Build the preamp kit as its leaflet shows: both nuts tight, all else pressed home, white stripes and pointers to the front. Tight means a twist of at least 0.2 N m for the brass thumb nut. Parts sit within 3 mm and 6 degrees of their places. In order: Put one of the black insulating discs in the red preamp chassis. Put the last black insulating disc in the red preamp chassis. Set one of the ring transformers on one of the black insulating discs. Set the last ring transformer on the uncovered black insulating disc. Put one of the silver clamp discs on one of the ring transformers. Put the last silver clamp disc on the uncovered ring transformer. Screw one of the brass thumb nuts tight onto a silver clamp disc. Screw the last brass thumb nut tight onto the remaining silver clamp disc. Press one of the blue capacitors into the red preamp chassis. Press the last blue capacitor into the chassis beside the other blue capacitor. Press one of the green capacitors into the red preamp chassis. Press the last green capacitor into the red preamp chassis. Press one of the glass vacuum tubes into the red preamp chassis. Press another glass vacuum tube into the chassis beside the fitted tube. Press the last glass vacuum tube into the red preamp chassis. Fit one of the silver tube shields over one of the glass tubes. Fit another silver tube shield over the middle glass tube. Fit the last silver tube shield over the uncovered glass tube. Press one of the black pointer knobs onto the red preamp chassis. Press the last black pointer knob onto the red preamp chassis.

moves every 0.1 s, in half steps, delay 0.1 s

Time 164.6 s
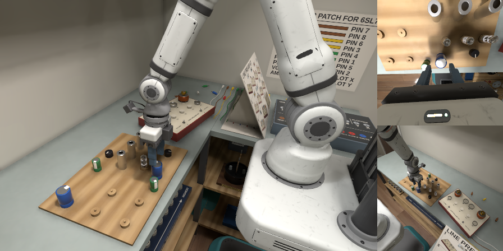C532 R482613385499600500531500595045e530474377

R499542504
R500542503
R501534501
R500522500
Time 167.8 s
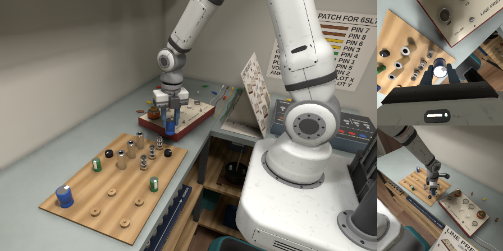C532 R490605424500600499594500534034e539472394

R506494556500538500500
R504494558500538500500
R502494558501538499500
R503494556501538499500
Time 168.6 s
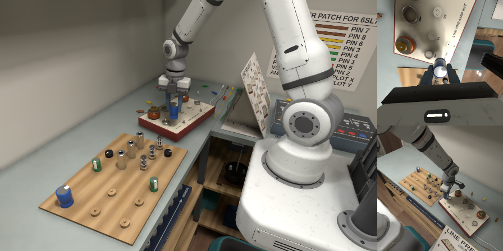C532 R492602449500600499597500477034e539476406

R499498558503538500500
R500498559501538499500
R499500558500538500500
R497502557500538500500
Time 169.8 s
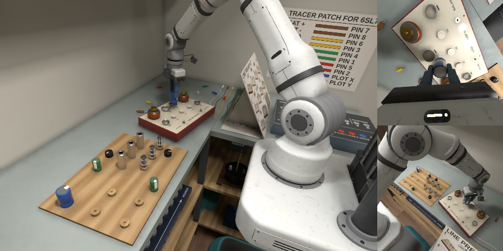C532 R491604487500600500545499411034e535491427

R492524536500516500500
R495516520
hold
hold
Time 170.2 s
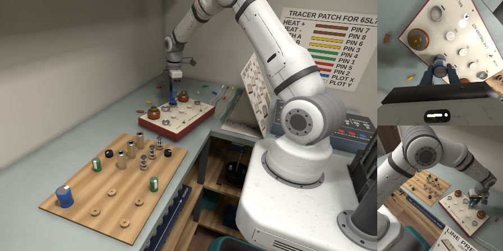C532 R489609495500600499532499405034e533498432

hold
R501510501
R503522503
R503526503
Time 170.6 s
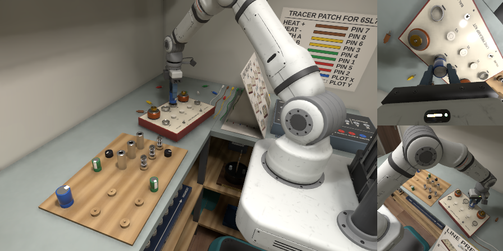C532 R489609495500600500533500406034e533498433

R501524501
R501524499
R501528499
R501526499
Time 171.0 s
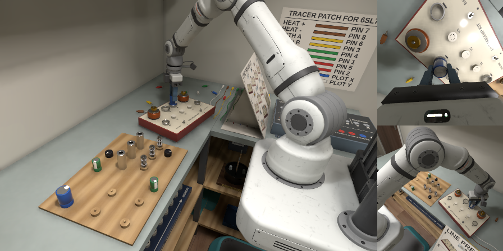C532 R490613496500600500533500406034e532500434

hold
hold
R501506499
R501498499
R501496499
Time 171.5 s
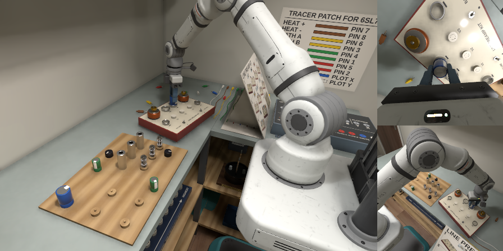C532 R490614496500600500533500406034e532500434

R501494499500500500500
hold
hold
R501496499500500500511
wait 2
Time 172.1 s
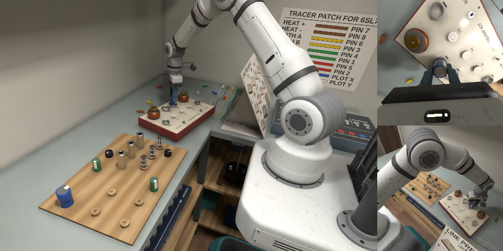C532 R490614496499600500533500406034e532500434

R500496500
hold
hold
hold
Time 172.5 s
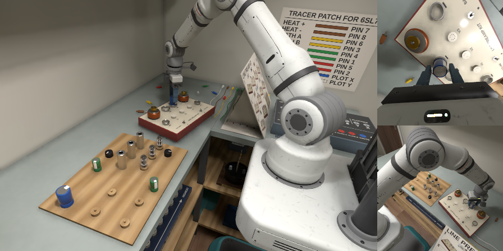C532 R490613496500600500533500406045e533500434

hold
R500480500
R499462499
R494460486
R487472470499496499500
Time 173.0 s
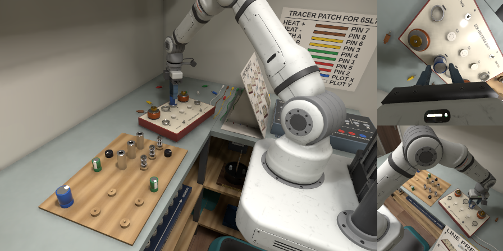C532 R489608495499600500533500405045e533498433

R473480440499486499500
R462486414500474500500
R455490400500466500500
R455494398500464500500
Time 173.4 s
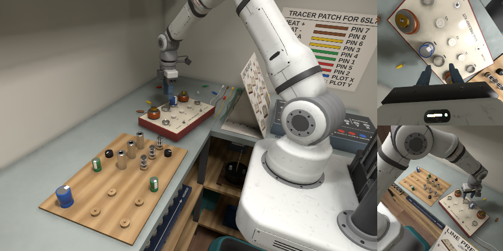C532 R483604481500600500545500411045e532492425

R455496400500462500500
R454496399500462500500
R454498399499464501500
R455502398497464500500
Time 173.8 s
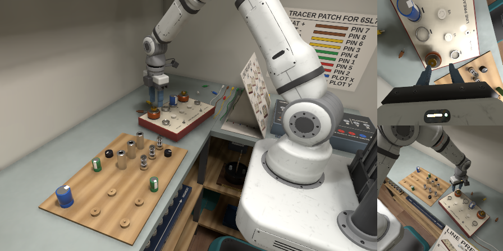C532 R472604459500600501568501427045e528487413

R455502398499462499500
R454500399500462500500
R454502399499464501500
R454502399499464501500
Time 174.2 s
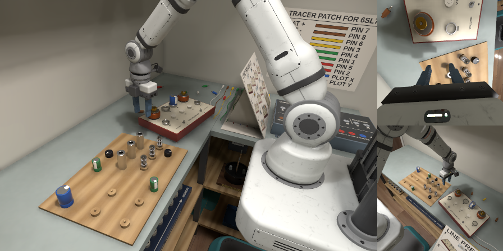C532 R462604437500600501586500449045e523484402

R454502399500462500500
R454504399500462500500
R454504399497464500500
R454506399497464500500
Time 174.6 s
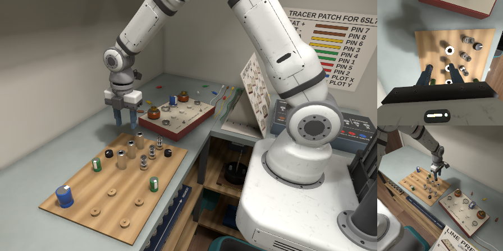C532 R452605414500600501597500475045e518484392

R454506399500464500500
R454506399500464500500
R455506400499464501500
R455508400499462501500
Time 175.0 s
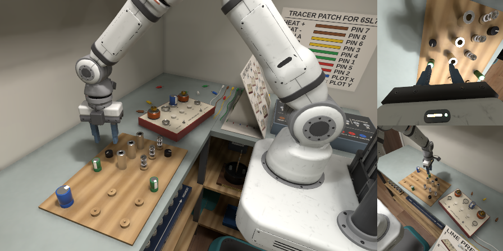C532 R441606392500600501600500503045e512487381

R454508399499462501500
R454512399499464499500
R454514402499466499500
R456516406499468501500
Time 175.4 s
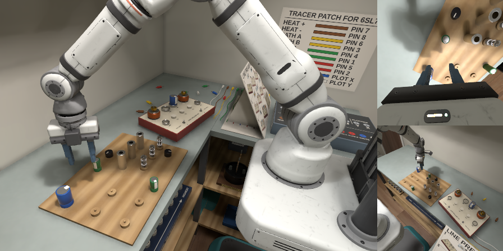C532 R431608370501600500595499530045e506492370

R465518425499478501500
R478518450500488500500
R489512476
hold
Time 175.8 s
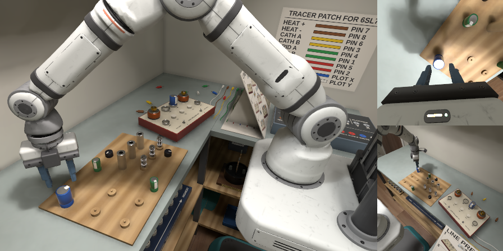C532 R424612356501600501590499544045e500499362

R500500500499500501500
hold
R501502501
R500514500
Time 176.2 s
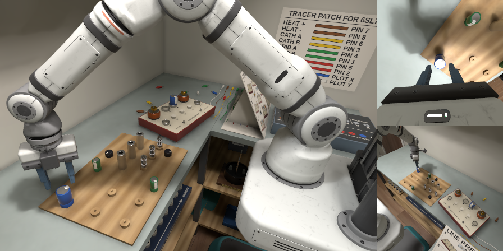C532 R424613356500600500590500544045e500500362

R500528500
R499540499
R500540500
R501532499
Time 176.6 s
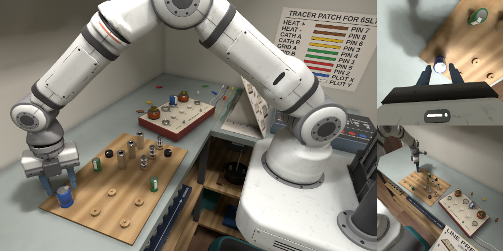C532 R424619356500600500590500544045e497503362

R501522499
R500510500
hold
hold
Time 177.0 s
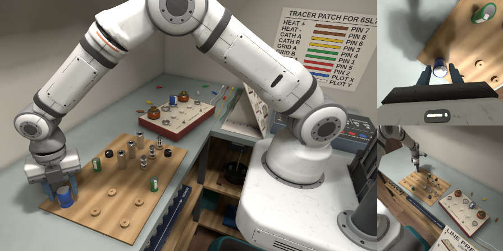C532 R424623356500600500590500544045e496505361

R500500500500500500482
hold
hold
hold
hold
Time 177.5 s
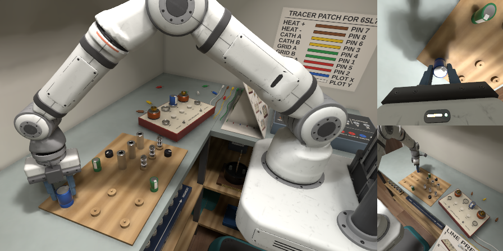C532 R424623356500600500590500544034e496506361

hold
hold
R501498499500500500490
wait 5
R500480500
R502462504
R508458515
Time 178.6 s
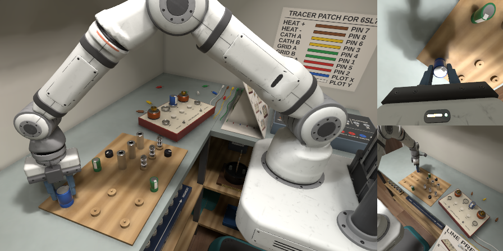C532 R424622356500600500590500544034e496505361

R514464532500504500500
R524466557500516500500
R534466579500526500500
R540466590500532500500
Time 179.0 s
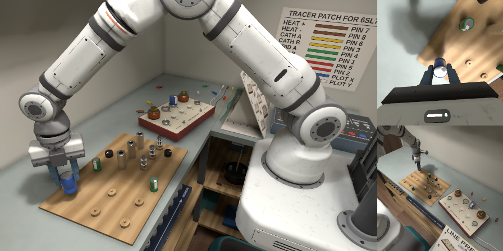C532 R427614363500600500592500539034e501498365

R543468593501534499500
R542472594501536499500
R542474594500536500500
R543476595500534500500
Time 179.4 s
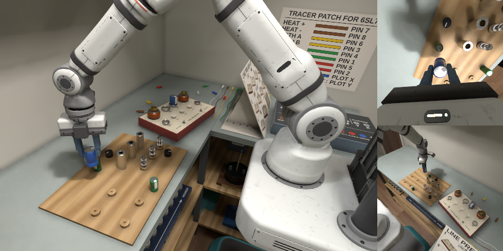C532 R436607383500600500599500515034e508490375

R543476595501534499500
R542478594501536499500
R542480594500536500500
R543482595500534500500
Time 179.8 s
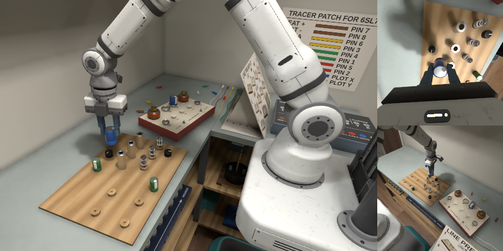C532 R445602404500600500599500488034e515485385

R543482595501534499500
R542484597501536499500
R542486597501536499500
R543488595500534500500
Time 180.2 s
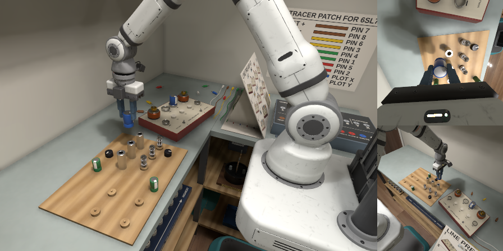C532 R455598425500600500593500462034e522482394

R543490595500534500500
R542492597503534500500
R543494598503534500500
R542498597500534500500
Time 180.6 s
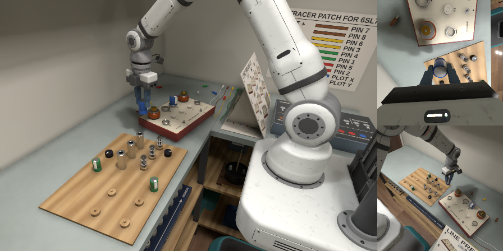C532 R464596446500600500580500439034e527483404

R542502597500536500500
R542508597501536499500
R542516594501534499500
R540530590500532500500
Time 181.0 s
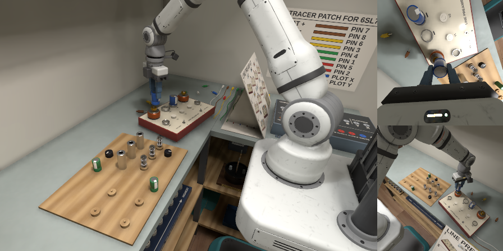C532 R474597467500600500561500420034e530486414

R537544579501530501500
R524548551503522500500
R511542524501510499500
R502524507
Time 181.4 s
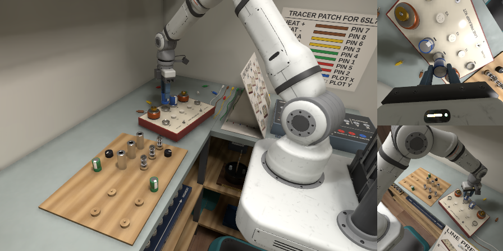C532 R482605483500600500542500409034e530493425

hold
hold
hold
R500510500
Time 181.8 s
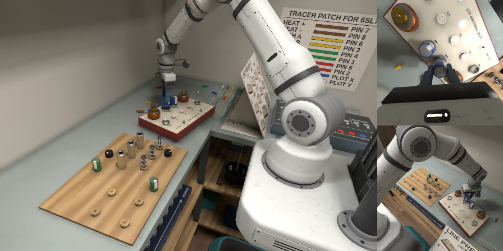C532 R482608484500600500541500409034e530495426

R500522500
R500526500
R500524500
R501524499
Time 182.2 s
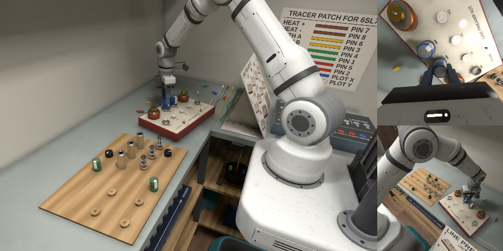C532 R482612484500600500541500409034e529496428

R501528499
R500526500
hold
hold
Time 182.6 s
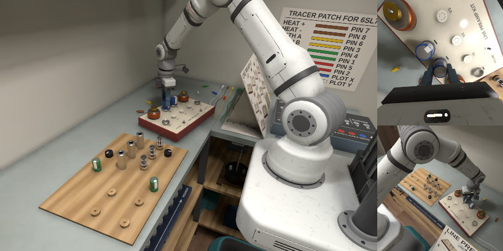C532 R482614484500600500541500409034e528498428

R501506499
R501498499
R501496499
hold
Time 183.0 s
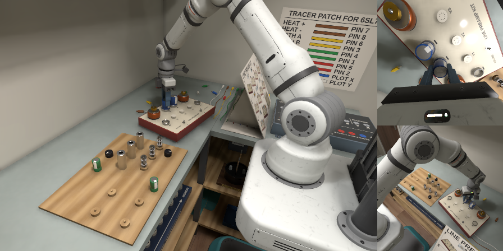C532 R482614484500600500541500409034e528497428

hold
R501496499500502500511
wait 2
R500496500
hold
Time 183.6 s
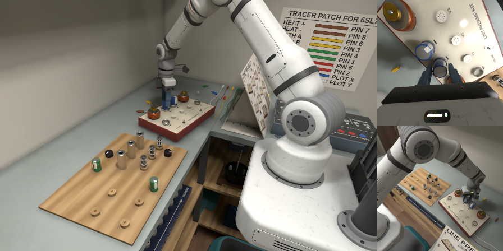C532 R482613484500600500541500409045e528497428

hold
hold
hold
R500480500
R501462499500498500490
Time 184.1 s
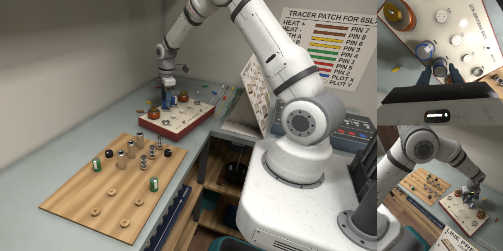C532 R482613484500600500541500409045e528497428

R502460486
R501472469
R500480438500492500500
R501486409500482500500
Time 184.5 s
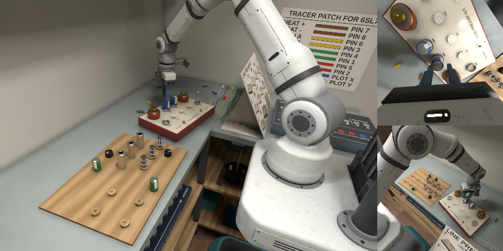C532 R482606481500600500541500409035e531492424

R502492394500476500500
R501498391499474499500
R503500392499474499500
R503500392500476500500
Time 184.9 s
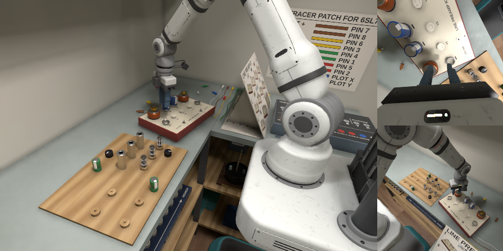C532 R482604460500600500556500417035e532483412

R501502391499476501500
R500504392497474500500
R502506394499474499500
R503506392500474500500
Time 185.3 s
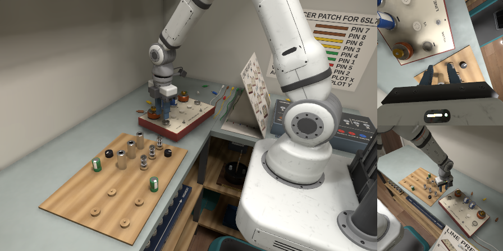C532 R482605436500600500570500429035e533477400

R501508391499474501500
R502508394497474500500
R502510394499476499500
R500512392500476500500
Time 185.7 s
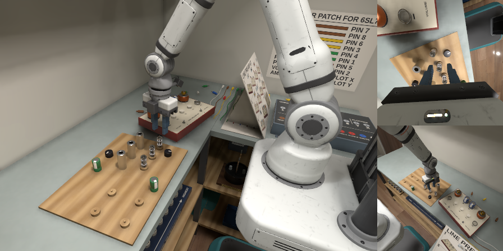C532 R482607412500600500583500444035e533474389

R500512392500474500500
R502514394497474500500
R500518395497476500500
R501520401499478499500
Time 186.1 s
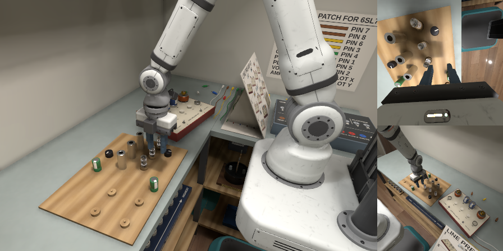C532 R482610389500600501592500461035e532473378

R499522424500484500500
R500522452499492501500
R500514476
hold
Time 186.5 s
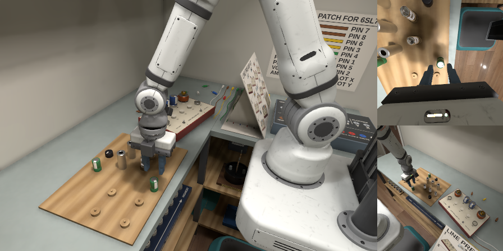C532 R482614372500600501596500473035e528475370

hold
hold
R500516503
R500532503
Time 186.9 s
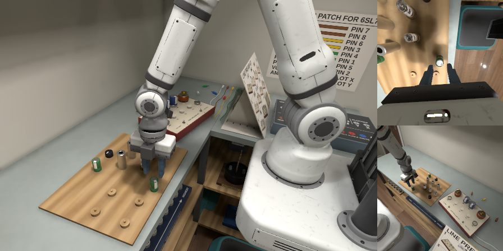C532 R482615371500600500596500472035e527475370

R500540503
R499540501
R500532500
R500522500
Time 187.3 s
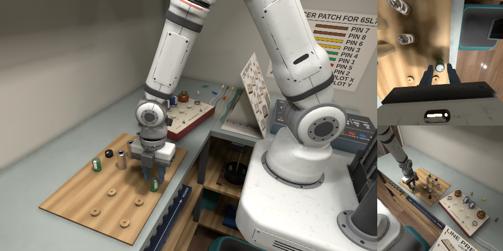C532 R482623371500600500596500472035e520479370

R500510500
hold
R500500500
R500500500500500500482
hold
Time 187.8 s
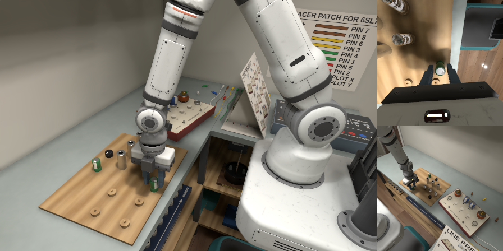C532 R482626371500600500596500472035e518481370

hold
hold
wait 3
R501500501500500500490
hold
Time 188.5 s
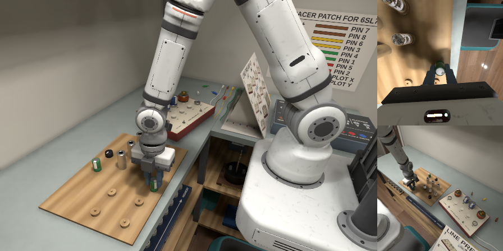C532 R482626371500600500596500472024e518481370

hold
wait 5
R501486501
R503472511
R510468536500498500500
